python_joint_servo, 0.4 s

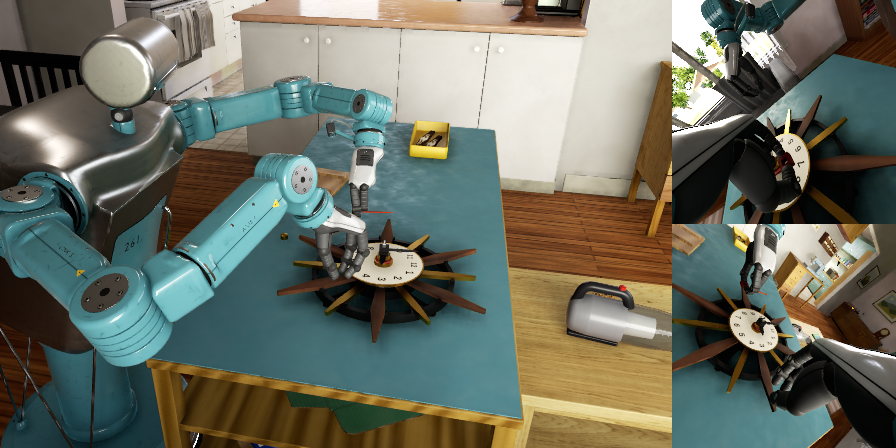R joints 109 38 -67 104 79 -76 19, 618 -101 143, 0 0 -100, 71 70 0, 7, tips 15 36 124, 24 58 125, 6 57 125. L joints 121 46 -88 91 118 -69 -40, 603 157 119, -1 1 -100, -13 99 1, 7, tips 18 -31 106, 18 -61 108, 7 -45 63. Torso joints 56. Base. Camera 772 -893 655, -18 87 -47, 98 21 1
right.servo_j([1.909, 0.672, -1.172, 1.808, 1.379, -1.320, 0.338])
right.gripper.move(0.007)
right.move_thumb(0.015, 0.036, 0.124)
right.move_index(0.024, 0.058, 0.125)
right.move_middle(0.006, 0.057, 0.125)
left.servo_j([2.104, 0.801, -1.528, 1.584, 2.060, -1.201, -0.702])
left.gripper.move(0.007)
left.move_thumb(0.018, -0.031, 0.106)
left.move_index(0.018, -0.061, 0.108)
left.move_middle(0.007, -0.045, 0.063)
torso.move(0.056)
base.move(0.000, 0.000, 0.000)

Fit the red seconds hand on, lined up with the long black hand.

right.servo_j([1.908, 0.672, -1.172, 1.808, 1.379, -1.319, 0.338])
right.gripper.move(0.006)
left.servo_j([2.071, 0.506, -1.509, 1.190, 2.072, -1.254, -0.852])
left.gripper.move(0.000)
left.move_thumb(0.019, -0.035, 0.104)
left.move_index(0.019, -0.055, 0.105)
